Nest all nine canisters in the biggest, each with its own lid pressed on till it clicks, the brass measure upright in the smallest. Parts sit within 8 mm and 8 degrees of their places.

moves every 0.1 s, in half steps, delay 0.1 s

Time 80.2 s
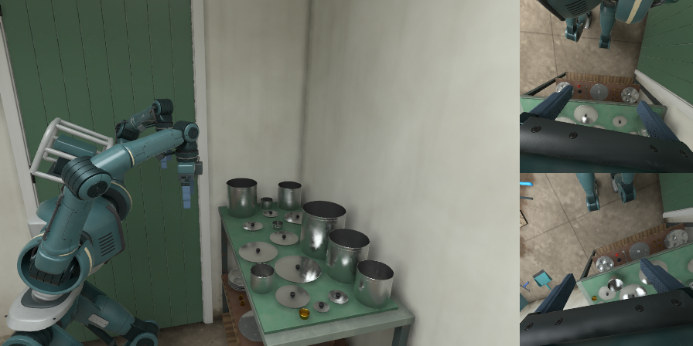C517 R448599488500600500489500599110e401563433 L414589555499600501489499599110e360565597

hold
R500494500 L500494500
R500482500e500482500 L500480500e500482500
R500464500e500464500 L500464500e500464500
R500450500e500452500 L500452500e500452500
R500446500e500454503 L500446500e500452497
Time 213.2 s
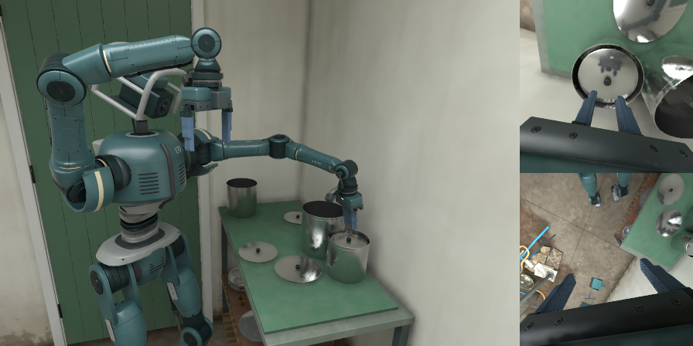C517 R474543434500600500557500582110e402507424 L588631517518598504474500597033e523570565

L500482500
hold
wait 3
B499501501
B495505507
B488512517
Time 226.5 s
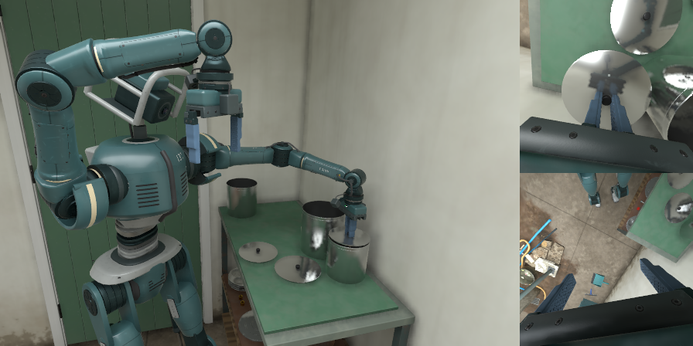C517 R481543410500600500557500582110e409507400 L588645517500600500474500597016e525578557

L500520500
L500526500
L500536500
L500540500
L502544499
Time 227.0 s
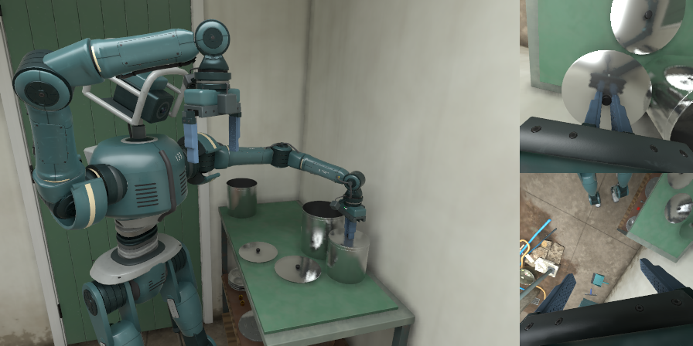C517 R480542410500600500557500582110e409507400 L588646517501600500474500596016e525578556

hold
hold
hold
L500532500
L500518500
L502496499
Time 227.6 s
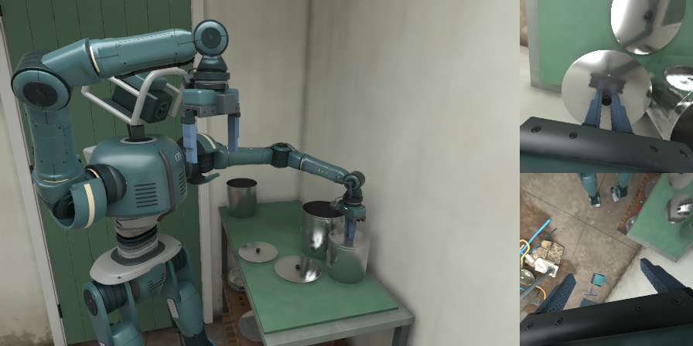C517 R480543410500600500557500582110e409507400 L588646517501600500474500596016e525578557

L502474499
L502444499
L499418498
Re497498500 L496402498e497462510
L497392500499500498500
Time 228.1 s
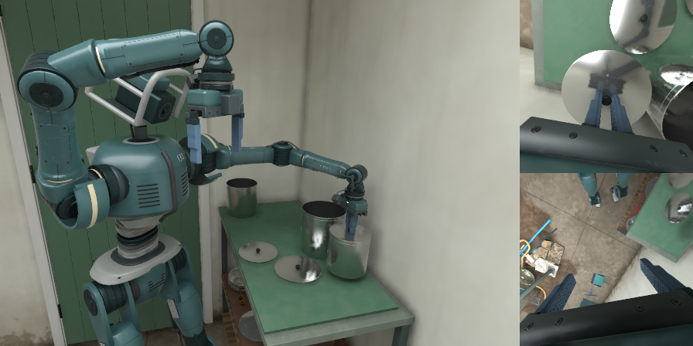C517 R481543410500600500557500582110e409507400 L588633517500600500474500597016e525574558

L500384500
L499384498
L496392498
L497402500
L498414501
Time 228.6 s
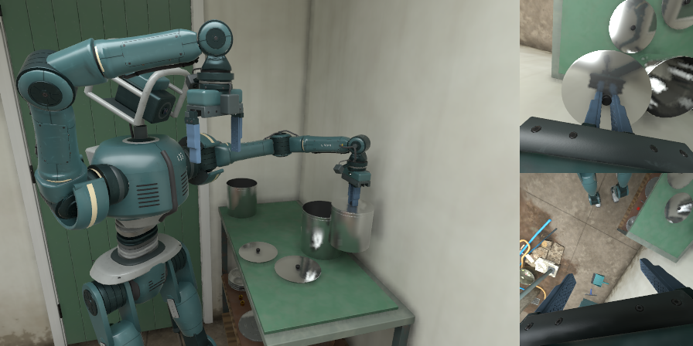C517 R481543410500600500557501582110e409507400 L588606517500600500474500596016e525565556

L497426500
L494440499
L490452503
L480462507
L469468512
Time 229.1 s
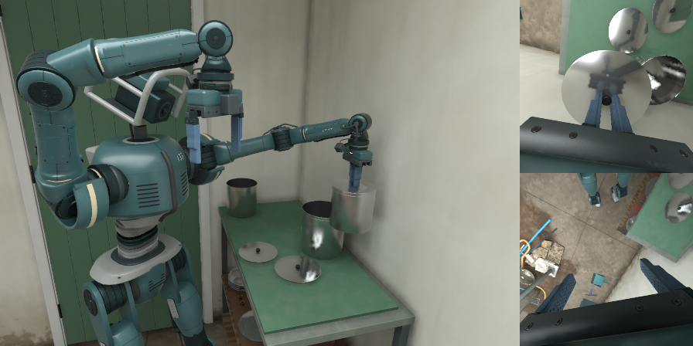C517 R482543410500600500557501582110e409507400 L586593518501600500473500596016e524560555

L453474517
L440480524
L431486528
L431492528
L437498526
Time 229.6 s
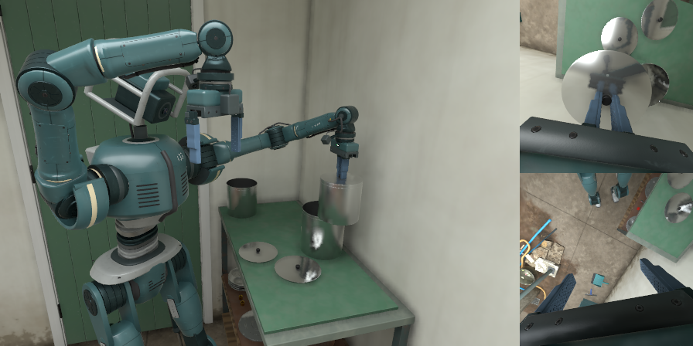C517 R482543410500600500557500582110e409507400 L573589523501600500473500596016e518563569

L448500520
L463500514
L474498509
hold
hold
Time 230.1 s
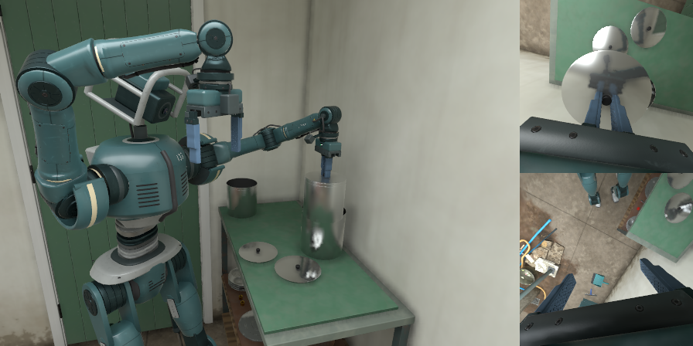C517 R482543410500600500557500582110e409507400 L563591528501600500473500596016e513566576

L499494498
hold
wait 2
B500500506
B500500515
B500500527
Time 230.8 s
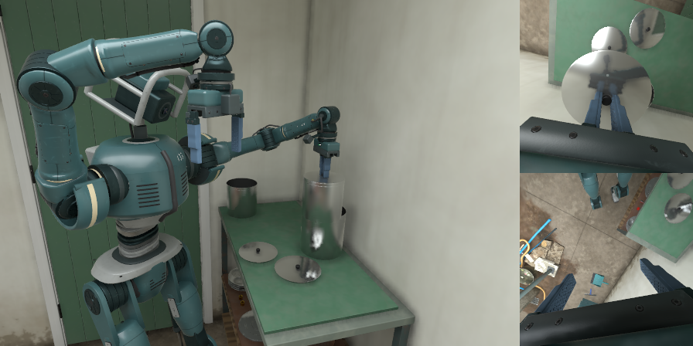C517 R484543412500600500555500584110e411507400 L562591532501600500471500596016e511566578

B500500538
B499500548
B499500557
B500500565
B500500572
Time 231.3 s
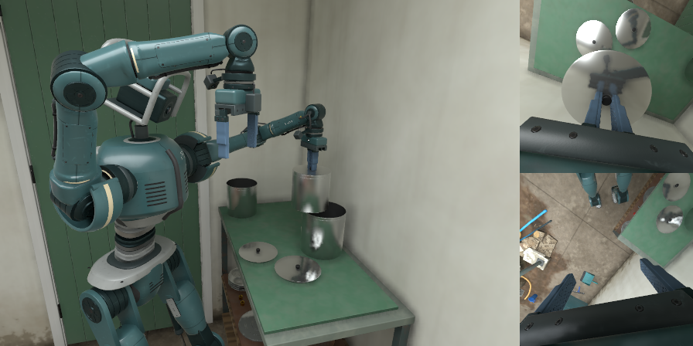C517 R496543428500600499538501593110e426507401 L550591561501600500453500588016e493566594

B500500577
B500500581
B500500583
B499500584
B499500581
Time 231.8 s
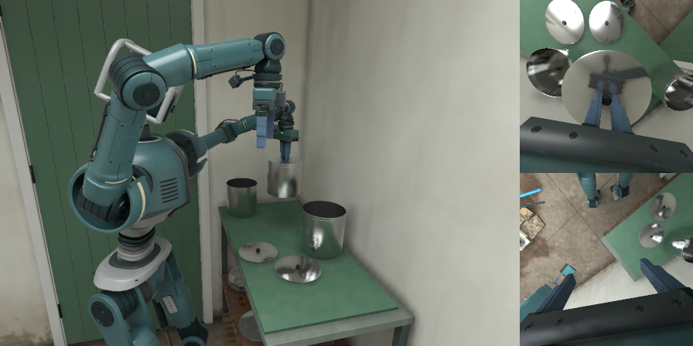C517 R510543456500600499509501600110e450507409 L522591598501600500429500570016e458566614

B500499578
B500499574
B500500568
B500500561
B500500553
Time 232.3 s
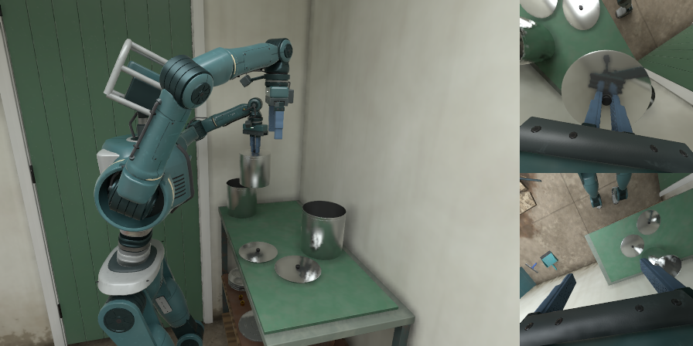C517 R514543481500600499484501599110e468507422 L491591622500600500414500551016e424566621

B500500543
B500500533
B500500521
B500500510
hold
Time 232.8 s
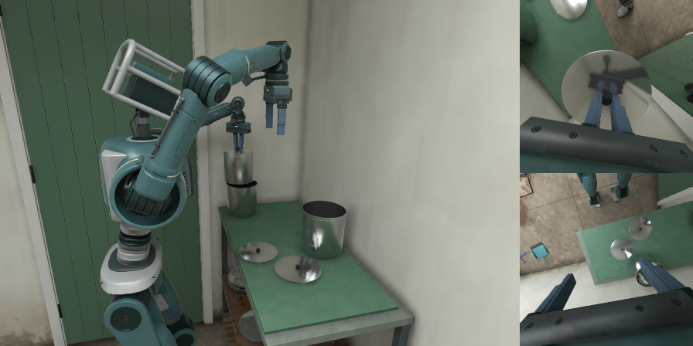C517 R514543490500600499475501597110e475507429 L479591629500600500410500543016e410566622

hold
hold
hold
L501492512
L502492526
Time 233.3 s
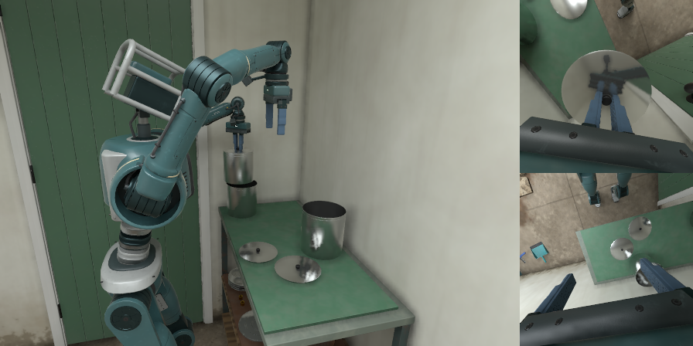C517 R514543490500600500476501597110e475507428 L479591629500600500410500543016e410566622

L502492540
L503494552500498500500
L504498564
L505504568
L504510564
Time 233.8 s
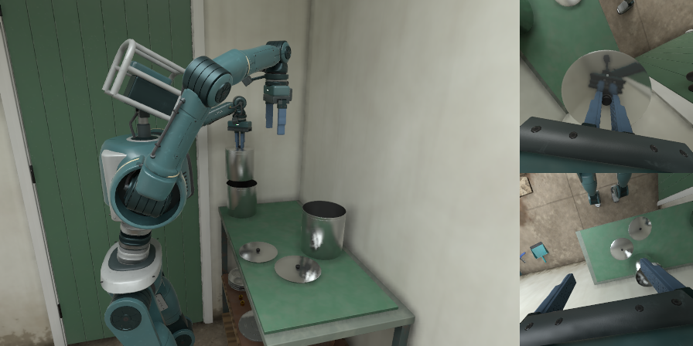C517 R514543490500600500476501597110e475507428 L480592645500600500409500543016e414565622

L504516554502498499500
L504522539
L502524526
L501520512
L500516503
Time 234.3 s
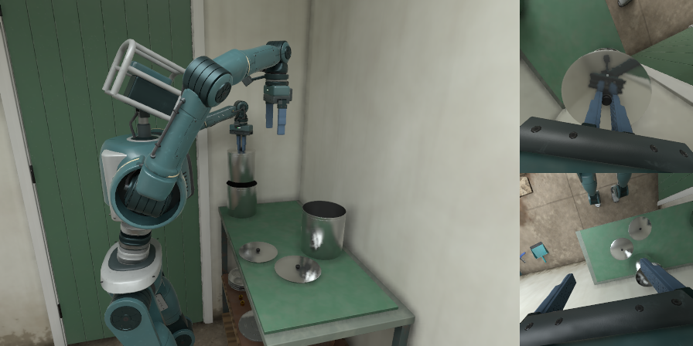C517 R514543490500600500476501597110e475507428 L481598654500600501409500542016e416566622

L499506498
hold
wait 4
L499490496
hold
hold
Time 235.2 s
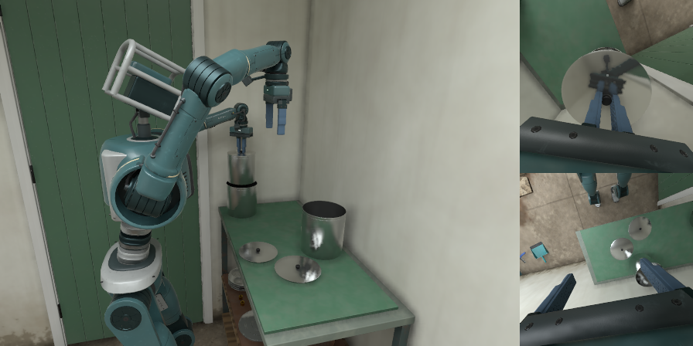C517 R514543490500600500476501597110e475507428 L481600653500600501409500542016e416567622

hold
L500504500
L500514500498500501500
L500522500
L502524499
L500536497
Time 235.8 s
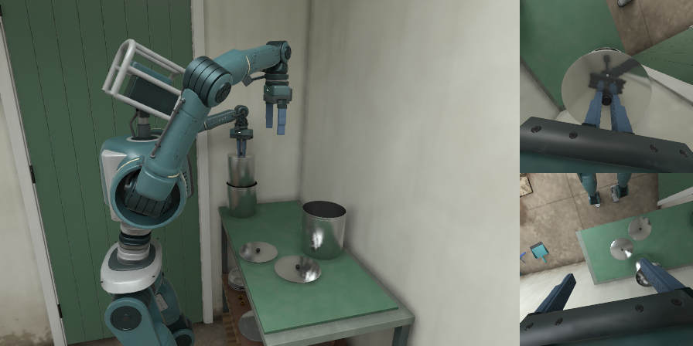C517 R514543490500600499476501597110e475507428 L482605654500600500409500542016e415568622

L500548497
L499562498
L500570500
L499576498501500502500
L500578497
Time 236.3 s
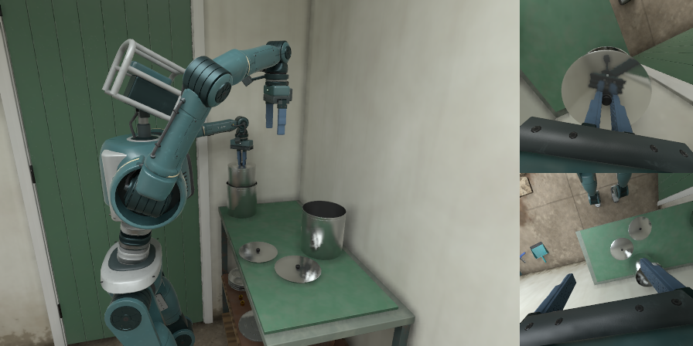C517 R514543490500600500476501597110e475507428 L482623653500600500409500542016e413573622

L500574497
L500568500
L500556500e506506501
L499544498e508502501
L500526497
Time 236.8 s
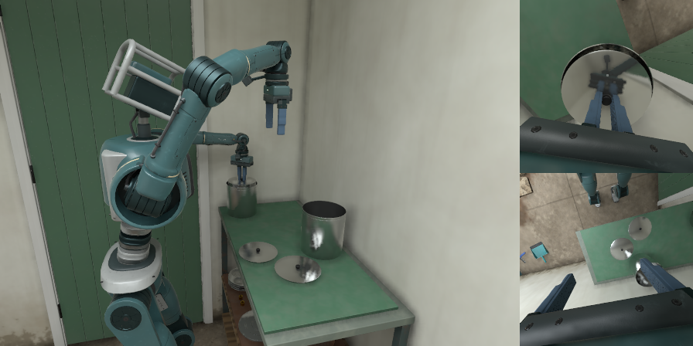C517 R514543490500600499476501597110e475507428 L482642653500600500409500542016e414576622

L500520497500500500510
L500508500500500500505
hold
hold
hold
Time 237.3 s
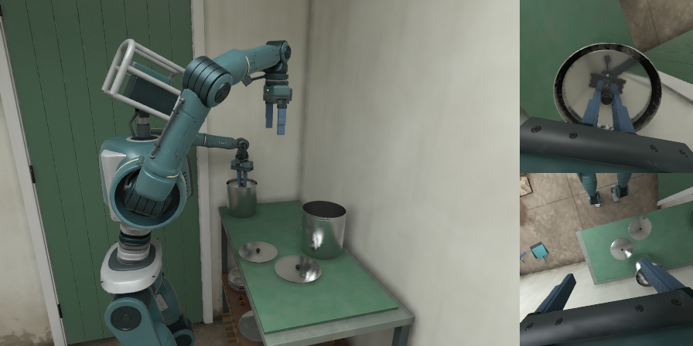C517 R514543490500600500476500597110e475507428 L482644653500600500409500542021e415576622

hold
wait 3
L500502500
L498502501
hold
hold
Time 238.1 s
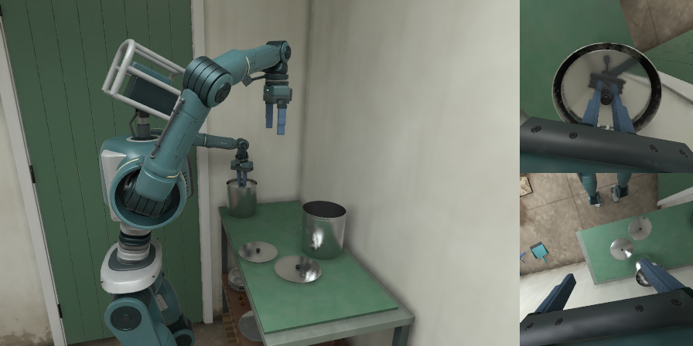C517 R514543490500600500476500597110e475507428 L482645653500600500409500542021e415576622

L500484500
L500466497500500500512
L504454485
L507456465
L516470437
L521486410
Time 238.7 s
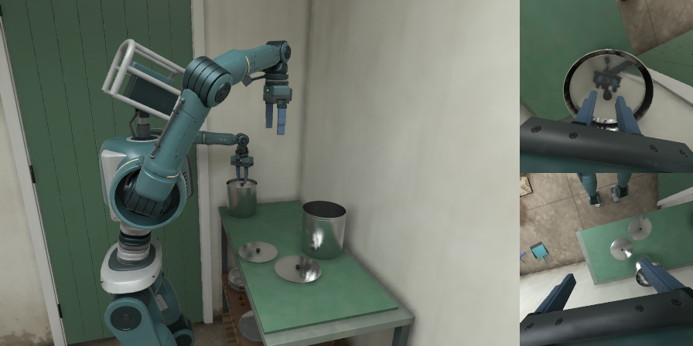C517 R514543490500600500476500597110e475507428 L483636646500600500409500542033e412574622

L525504395
L526514390
L526524390
L525528392
L525532395e536502498
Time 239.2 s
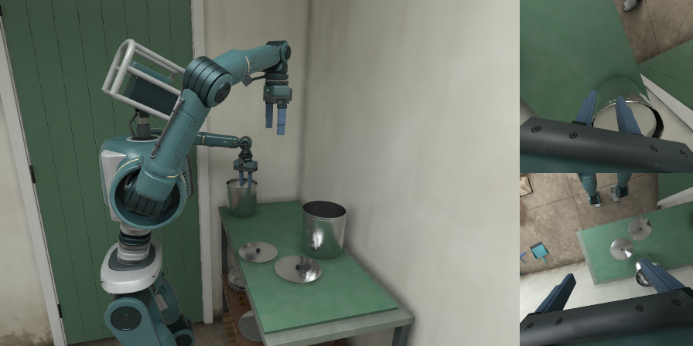C517 R514543490500600500476500597110e475507428 L489639619500600501409500542033e415576622

L527534394
L525536395
L525540392
L525540395500498500500
L525542395
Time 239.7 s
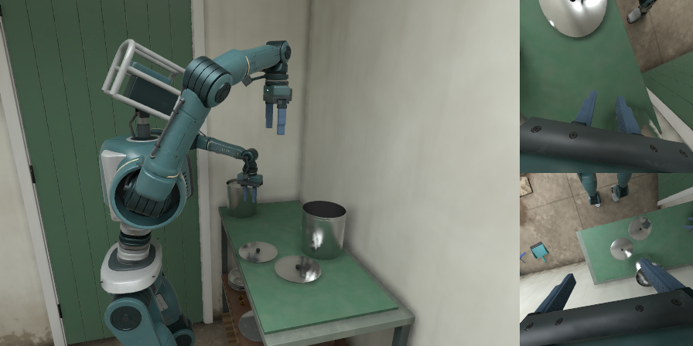C517 R514543490500600500476501597110e475507428 L495649591500600501409500542033e428578620

L525544398e568518478
L525546398e573520471
L524548401e574524466
L524550401e573528461
L524552404
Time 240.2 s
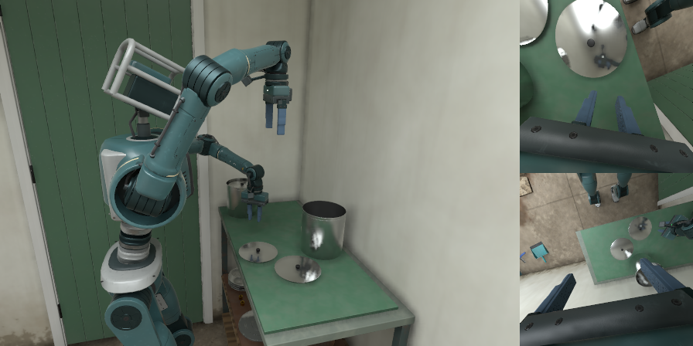C517 R514543490500600500476500597110e475507428 L501661564500600500409500542033e447584612

L521550413
L513546433
L512534459
L507520482
hold
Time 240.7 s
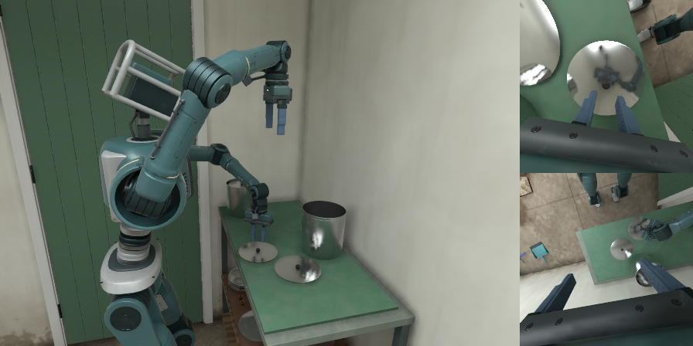C517 R514543490500600500476500597110e475507429 L505671550500600500409500542033e458591603

hold
hold
L496518498
L495534496
L496542498
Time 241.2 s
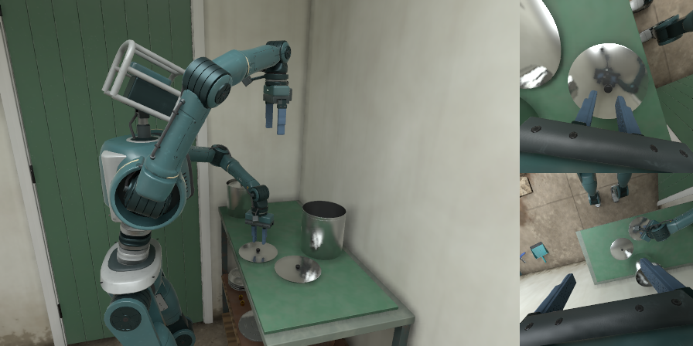C517 R514543490500600500476500597110e475507429 L504675549500600500409500542033e458593602

L500538500
L500532500
L500524500
L500514500
hold
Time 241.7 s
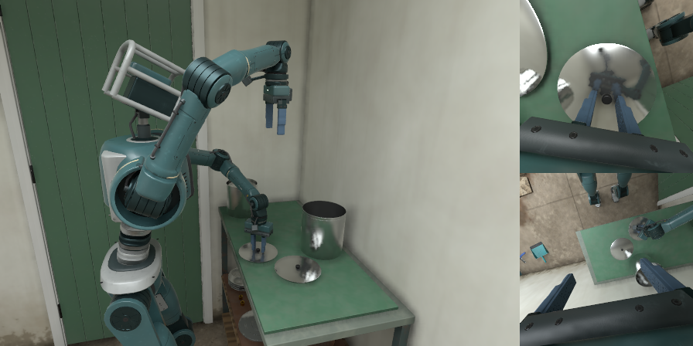C517 R514543490500600500476500597110e475507429 L504681549500600500409500542033e458596601

hold
L500506500500502500467
hold
hold
L503506500
